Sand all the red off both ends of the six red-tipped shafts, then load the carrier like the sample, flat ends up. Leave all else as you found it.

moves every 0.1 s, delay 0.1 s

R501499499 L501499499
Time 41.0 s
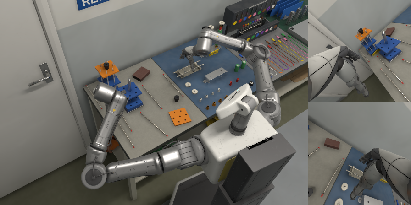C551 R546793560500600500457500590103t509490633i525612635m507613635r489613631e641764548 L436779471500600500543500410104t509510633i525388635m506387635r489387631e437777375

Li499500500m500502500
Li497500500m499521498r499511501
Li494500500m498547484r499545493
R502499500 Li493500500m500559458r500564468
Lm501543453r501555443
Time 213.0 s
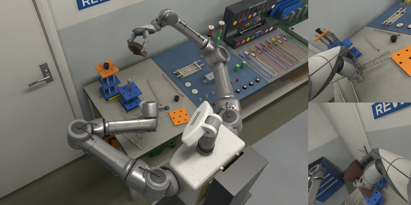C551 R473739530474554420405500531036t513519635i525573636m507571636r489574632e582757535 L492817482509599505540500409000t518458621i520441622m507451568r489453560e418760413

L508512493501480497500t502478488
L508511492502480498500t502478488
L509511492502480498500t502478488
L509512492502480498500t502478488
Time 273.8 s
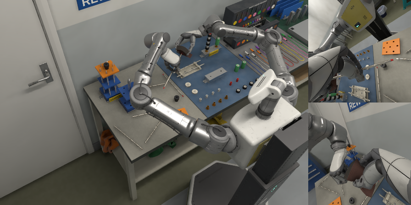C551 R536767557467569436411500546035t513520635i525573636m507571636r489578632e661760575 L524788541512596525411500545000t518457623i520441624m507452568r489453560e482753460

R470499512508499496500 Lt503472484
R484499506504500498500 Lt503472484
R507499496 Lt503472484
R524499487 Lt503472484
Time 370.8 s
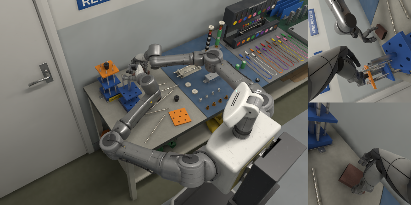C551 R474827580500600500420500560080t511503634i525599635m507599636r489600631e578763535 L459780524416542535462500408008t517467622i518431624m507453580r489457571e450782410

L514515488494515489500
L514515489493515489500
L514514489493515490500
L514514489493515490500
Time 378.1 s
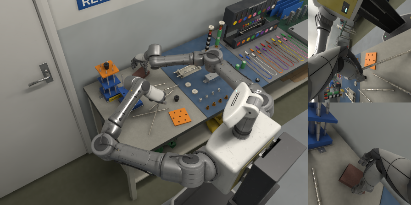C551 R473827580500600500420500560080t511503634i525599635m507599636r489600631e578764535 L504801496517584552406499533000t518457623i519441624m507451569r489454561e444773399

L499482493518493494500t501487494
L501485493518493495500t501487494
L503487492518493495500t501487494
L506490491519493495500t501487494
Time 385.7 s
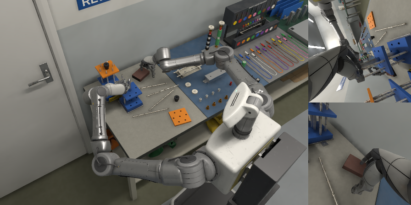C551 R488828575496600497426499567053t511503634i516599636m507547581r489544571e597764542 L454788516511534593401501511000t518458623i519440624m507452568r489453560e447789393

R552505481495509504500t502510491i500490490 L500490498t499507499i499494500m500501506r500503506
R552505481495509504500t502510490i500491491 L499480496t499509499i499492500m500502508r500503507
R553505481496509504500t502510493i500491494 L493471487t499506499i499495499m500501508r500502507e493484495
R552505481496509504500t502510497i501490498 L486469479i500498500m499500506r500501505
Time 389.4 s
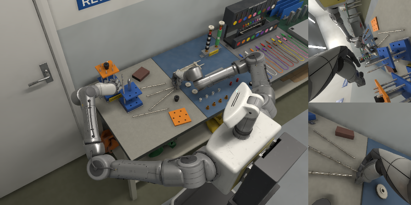C551 R531840557482598491456500590000t518542622i519560624m507547576r489544567e639773543 L444776506511534593401500511008t517467622i518431624m507454580r489457571e443782386

R494468496506500486500t501507497i501494497m500500499r500500499e469474508
R490463497508499483500t501508497m500500498r500501498
R487463499509497482500t500509497i501493497m500500497r500501497
R483464502509493483500t500509496i501493496
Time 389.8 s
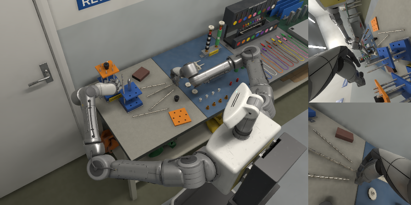C551 R528827557502600502456500590000t518542622i520559623m507547573r489545565e625761546 L444776506511534593401500511008t517467622i518431624m507454580r489457571e443782386

R480468505508490484500t500510496i501492496r500500498
R478470506508488485500t501511495i502491495m500501498
R476472504509488486500t501509496i502492496m500501498r500501498
R475474501510488487500t500508497i501493497m500501497r500501498
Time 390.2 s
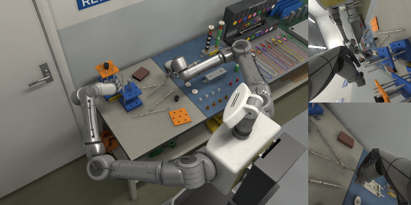C551 R522816559521597513445500584000t518542623i519559623m507548571r489545563e614755545 L444776506511534593401500511008t517467622i518431624m507454580r489457571e443782386

R475475498511488487500t500507497i500494497r500501498
R474476495511488488500t500506498i500495498e462483492
R474478493511488488500t500506497
R474480490512489489500t500506498
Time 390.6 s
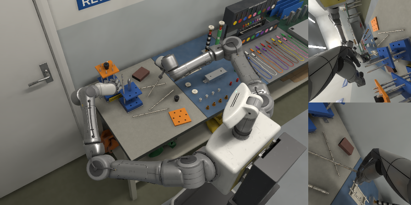C551 R512806560534589531432500573000t518542623i519559624m507549568r489546561e600748543 L444776505511534593401501511008t517467622i518431624m507454580r489457571e443782386

R475482487512489489500t500506497
R476484485513488490500t500506498
R477485483513488491500t500506498m500500501
R479488480514488491500t500506498e470491486
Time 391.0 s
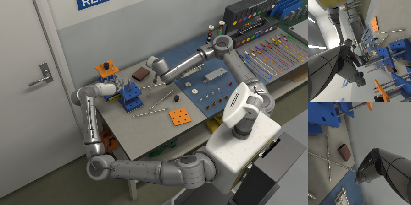C551 R501798556541575552421500561000t518542623i519559624m507549568r489546561e586743538 L444776505511534593401501511008t517467622i518431624m507454580r489457571e443782386

R479489478514488491500t500506497
R481491475514488492500t500506497
R483494474514489493500t500506497
R485496472514488493500t500506497
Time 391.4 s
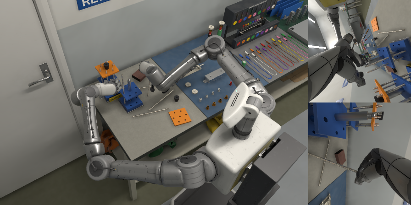C551 R492793548539558572412500547000t518542623i519559624m507549569r489546561e575740533 L444776505511534593401501511008t517467622i518431624m507454580r489457571e443782386

R488494473514488494500t500506498
R493477481510489496500t500506498e491484491
R497457490505490498500t500506498e506471497
R498444495501487500500t500506497i501494497e520464503
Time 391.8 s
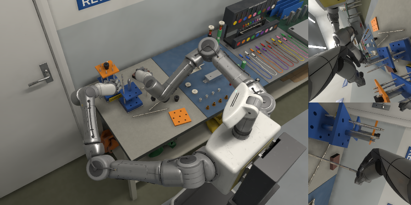C551 R486786538528539588405500530000t518542623i519559624m507549569r489546561e569733528 L444776505511534593401501511008t517467622i518431624m507454580r489457571e443782386

R498441497500484501500t500508497m500500499e528466506
R498441499500482500500t500509496i502492496e532467506
R497441499500481500500t500510496i502491495e534470505
R497442499500481500500t500511495i502490494e534474504
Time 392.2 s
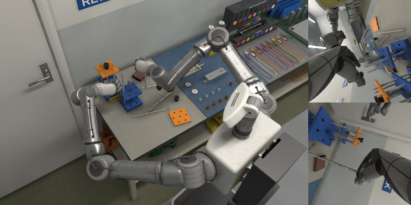C551 R483763537508538592400501508000t518543623i520559624m507549568r489546561e582719530 L444776505511534593401501511008t517467622i518431624m507454580r489457571e443782386

R497441498500481501500t500512495i502489494e534476503
R497441499500481501500t500512495e533479502
R497441499500481501500t500512495e531480500
R498441499500481500500t500512495
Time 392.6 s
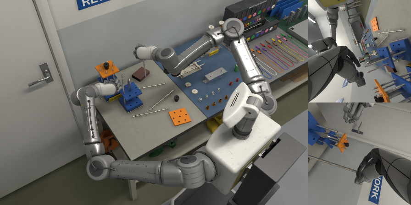C551 R481742536486538591401500485000t518543623i521559624m507549568r489546561e592711531 L444776505511534593401501511008t517467622i518431624m507454580r489457571e443782386

R497441500500481500500t500512495
R497441500500481501500t500512495
R497442500500481501500t500512495e519481492
R497442500500480501500t500512495
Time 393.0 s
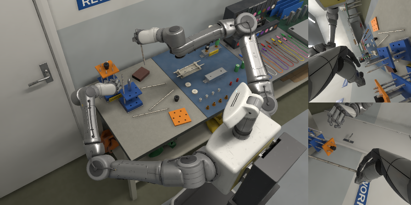C551 R478718535462538585409501459000t518543623i521559624m507549568r489546561e603703529 L444776505511534593401501511008t517467622i518431624m507454580r489457571e443782386

R497443500500480500500t500512495
R497455500500480501500t500511495
R496472499501480501500t500511495
R495499500501480501500t501511495
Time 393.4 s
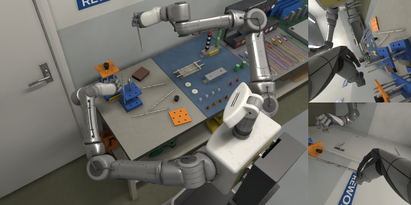C551 R475697535440538571424500435000t518543623i521559624m507549568r489546561e609694525 L444776505511534593401501511008t517467622i518431624m507454580r489457571e443782386

R495521501500480501500t501512495
R495537502500480500500t501512495
R495542502500480500500t501512495
R495544500500480500500t501511495
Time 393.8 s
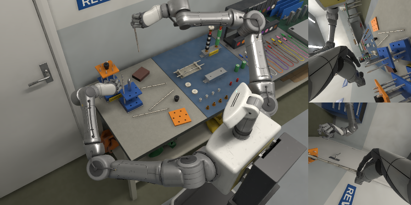C551 R472702534422536552445500417000t518543623i521559624m507549568r489546561e609702530 L444776505511534593401501511008t517467622i518431624m507454580r489457571e443782386

R495545500501480500500t501511495e483554522
R495544500501479500500t501511495e477555518
R494543500500479500500t501512495e474555513
R494544500500479501500t501512495e470553509 L501499499
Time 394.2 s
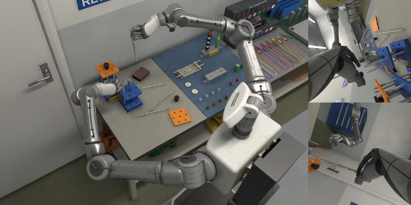C551 R468720534411536528470500405000t518543623i521559624m507549568r489546561e604722539 L444776505511534593401500511008t517467622i518431624m507454580r489457571e443782386

R493544500500479501500t501512495e468548503
R493543500500480500500t501511494e465541498
R493543500500480500500t501511494e462535493
R493543500501480500500e457528489
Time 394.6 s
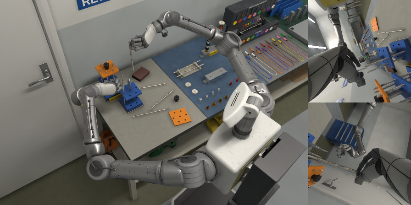C551 R465738533406535501499500400000t518543623i521559624m507549568r489546561e593741541 L444776505511534593401500511008t517467622i518431624m507454580r489457571e443782386

R493541500501481500500e457522484
R494536499500485500500e461514484
R496528499500489499500
R499515499
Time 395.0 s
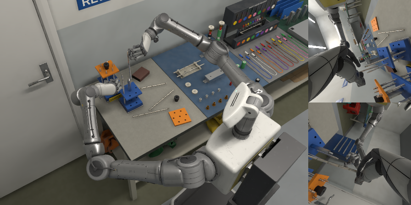C551 R462755532409533477525500403000t518543622i521559624m507549568r489546561e579751536 L444776505511534593401501511008t517467622i518431624m507454580r489457571e443782386

hold
R503499499501500500500
hold
hold
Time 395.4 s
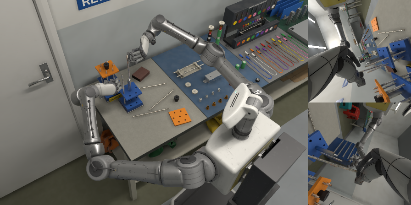C551 R461759532410534472529500404000t518543622i521559624m507549568r489546561e575752534 L444776505511534593401500511008t517467622i518431624m507454580r489457571e443782386

R501499498
R502499496
R503499494
R504500492
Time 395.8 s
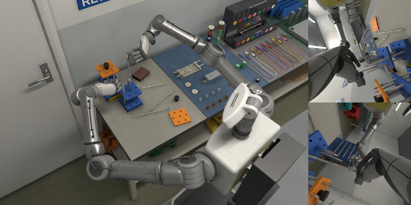C551 R461759531410534472530500404000t518543622i521559624m507549568r489546561e575752534 L444776505511534593401501511008t517467622i518431624m507454580r489457571e443782386

R504500491
R504500491
R503499493
R502499495
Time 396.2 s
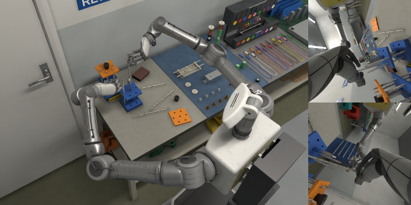C551 R462759529410534472529500404000t518543622i521559624m507549568r489546561e577754535 L444776505511534593401501511008t517467622i518431624m507454580r489457571e443782386

R502499497
hold
hold
hold
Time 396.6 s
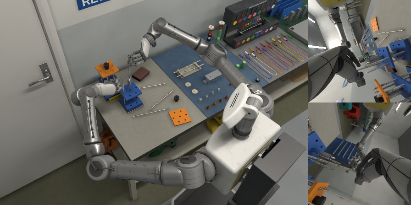C551 R462759528410534472529500404000t518543622i521559624m507549568r489546561e578754536 L444776505511534593401501511008t517467622i518431624m507454580r489457571e443782386

R501500499
R500501499
R500503500
R501504500
R502505499
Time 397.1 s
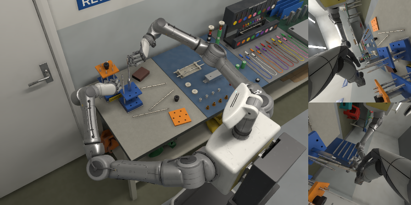C551 R462760528410534472530500404000t518543622i521559624m507549568r489546561e577754535 L444776505511534593401501511008t517467622i518431624m507454580r489457571e443782386

R502505499
hold
hold
R502499499
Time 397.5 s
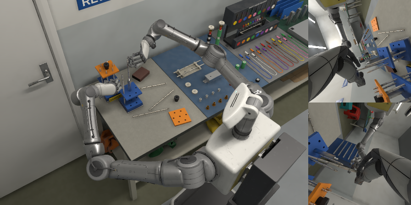C551 R462763528410534472530500404000t518543622i521559624m507549568r489546561e578756536 L444776505511534593401501511008t517467622i518431624m507454580r489457571e443782386

hold
R502500500t503512495
R502508502
R502519505
R503529508e496514497
R503534510e494515496
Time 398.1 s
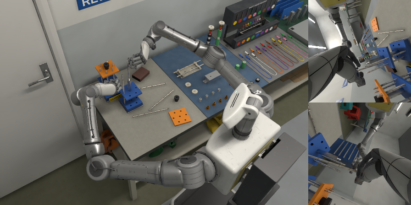C551 R462766529410534472530500404000t518543623i521559624m507549568r489546561e577758535 L444776505511534593401501511008t517467622i518431624m507454580r489457571e443782386

R503535508e492520495
R502533505e492524493
R502525502t504512495e493517495
R502518500t504512495
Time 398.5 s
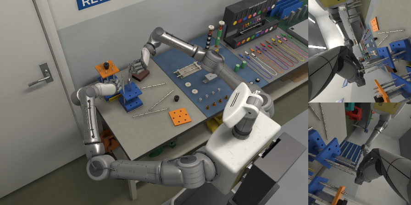C551 R462782532410534472530500405000t518543623i521559624m507549568r489546561e577768534 L444776505511534593401501511008t517467622i518431624m507454580r489457571e443782386

R502514499t504512495
R502513499t504512494
R502508500t504512494
Rt504512494
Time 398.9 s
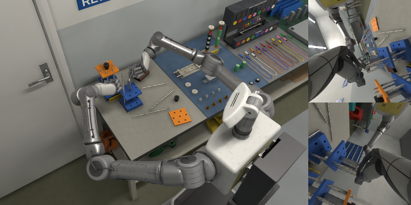C551 R462788532410534472530500404000t518543623i521559624m507549568r489546561e577770534 L444776505511534593401501511008t517467622i518431624m507454580r489457571e443782386

Rt504512495
R502498499t504512495
Rt504512494
R502499499t504512494
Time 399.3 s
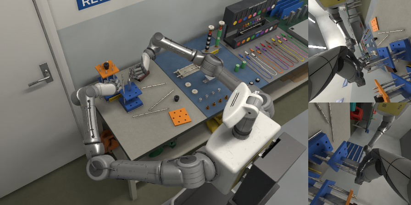C551 R462789532410534472530500404000t518543623i521559624m507549568r489546561e577771534 L444776505511534593401501511008t517467622i518431624m507454580r489457571e443782386

Rt502506498i500494497
Rt500500501i500499500
Rt500499500i500501500
hold
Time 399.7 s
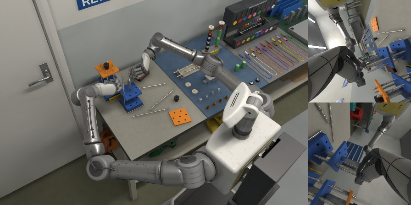C551 R462789532410534472529500404000t518543623i521559624m507549568r489546561e577771534 L444776505511534593401501511008t517467622i518431624m507454580r489457571e443782386

Rt500499499i500502500
Rt500497500i500503500m500499502r500499502
Rt499494500i499506500m500499506r500498505
Rt499491500i498508500m500498508r500499506
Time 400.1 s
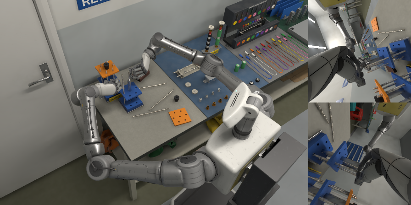C551 R462789532410534472530500404000t518540623i521563624m507548570r489545563e577771534 L444776505511534593401501511008t517467622i518431624m507454580r489457571e443782386

Ri498506500m500499508r500499506
Rm499500506r500499506
Rm499501504
Ri499500500
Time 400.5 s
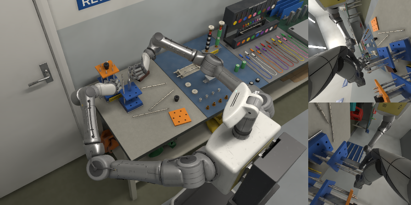C551 R462789532410534472530500404009t517533623i519569624m507547579r489544570e577771534 L444776505511534593401501511008t517467622i518431624m507454580r489457571e443782386

hold
Rm500500501
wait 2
R503490500r500500501
R506475500
R510469501500504498500
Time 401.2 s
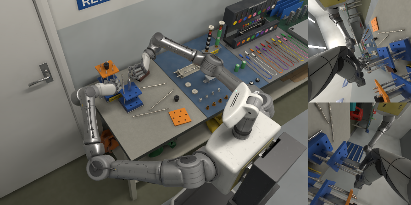C551 R462788532410534472530500404009t517532623i518569624m506547580r489544571e577771534 L444776505511534593401501511008t517467622i518431624m507454580r489457571e443782386

R515478501501510495500e526488514
R518492501502515492500e537492516
R519503500501517491500e539495514
R517510499500517491500e533494511
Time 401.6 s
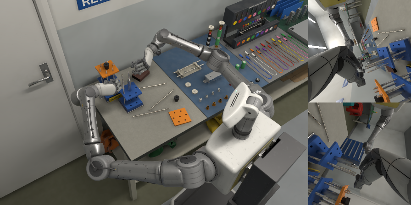C551 R467780534410541484518500402009t517532623i518569624m506547580r489544572e588766539 L444776505511534593401501511008t517467622i518431624m507454580r489457571e443782386

R515511499500517491500e530492508
R515511499500517491500e526487507
R515511499499518491500
R515511500498518491500
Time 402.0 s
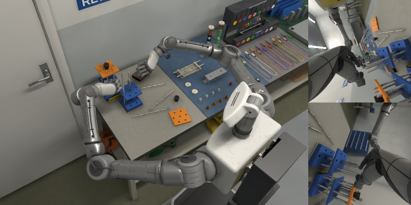C551 R473785535415553506493500400009t517532623i518569624m506547580r489544572e601762544 L444776505511534593401501511008t517467622i518431624m507454580r489457571e443781386

R514510500498518490500
R514511500497517490500
R514511499497517491500
R514511500496518491500e506474499
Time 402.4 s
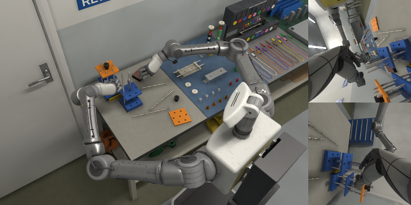C551 R480791536429565526465500406009t517532623i518569624m506547580r489544572e610749545 L444776505511534593401501511008t517467622i518431624m507454580r489457571e443782386

R514511500495518491500e503476498
R513511500495518492500
R513511501495518492500
R513511501494518493500
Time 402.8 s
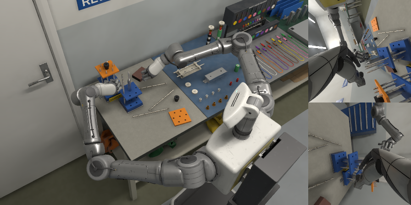C551 R486796537446575538443500418009t517532623i518569624m506547580r489544572e612742544 L444776505511534593401501511008t517467622i518431624m507454580r489457571e443782386

R513512502493518493500
R513512502493518493500
R513512502492518494500
R513511502492518495500
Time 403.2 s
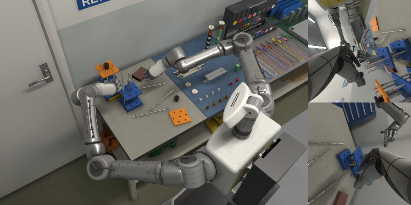C551 R491801538462583542426500433009t517532623i518569624m506547580r489544572e613744545 L444776505511534593401501511008t517467622i518431624m507454580r489457571e443782386

R514512503492518495500
R514512502492518495500
R514512502492518495500
R513512503491518496500
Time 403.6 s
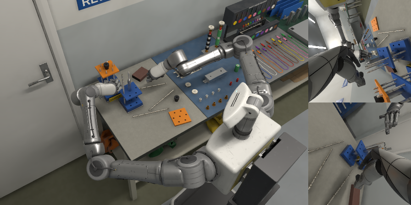C551 R497806539479589539411500454009t517532623i518569624m506547580r489544572e615749545 L444776505511534593401501511008t517467622i518431624m507454580r489457571e443782386

R513512503491518497500
R514512504491517498500
R514511504491517498500
R514512504490518498500
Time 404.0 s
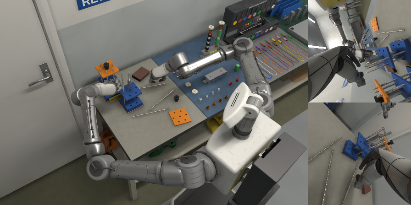C551 R502812541492595531403500477009t517532623i518569624m506547580r489544572e617753546 L444776505511534593401501511008t517467622i518431624m507454580r489457571e443782386

R514512503490518499500
R515513503491518500500
R515512503491517501500
R515512504491517501500e509508500
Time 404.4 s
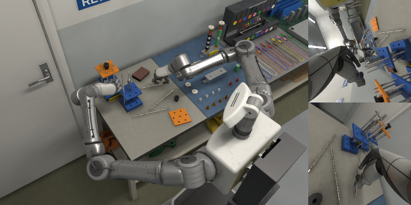C551 R508817542500598518400500503009t517532623i518569624m506547580r489544572e621757546 L444776505511534593401501511008t517467622i518431624m507454580r489457571e443782386

R515512504491518501500 Le501500502
R515512504491518502500
R515511503491517503500
R517515503491517504500
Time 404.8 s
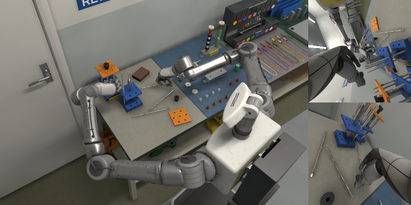C551 R515823543501600503405500531009t517532623i518569624m506547580r489544572e628762545 L444776505511534593401500511008t517467622i518431624m507454580r489457571e443782386

R516513504491518504500
R516513504491518505500
R516513503492518505500
R516512503493516505500
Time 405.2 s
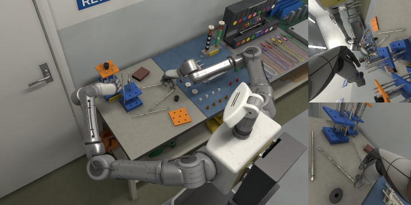C551 R521829545494599490416500554009t517532623i518569624m506547580r489544572e635768544 L444776505511534593401501511008t517467622i518431624m507454580r489457571e443782386

R514510503494514505500
R510508501496510504500
R505504500498505502500
R501500499
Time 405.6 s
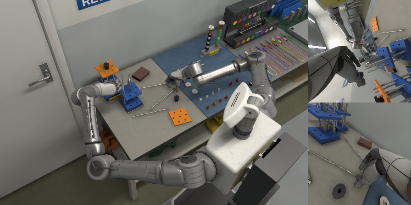C551 R525833545486598485426500567009t517532623i518569624m506547580r489544572e640772543 L444776505511534593401500511008t517467622i518431624m507454580r489457571e443782386

hold
hold
hold
R500509500
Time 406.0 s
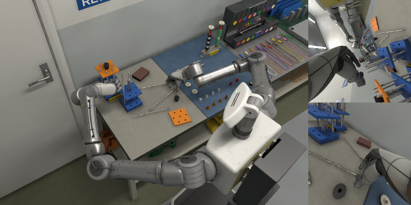C551 R525833545486598485427500568009t517532623i518569624m506547580r489544572e640773542 L444776505511534593401501511008t517467622i518431624m507454580r489457571e443782386

R499518500
R500521499
R500515499
R501508499
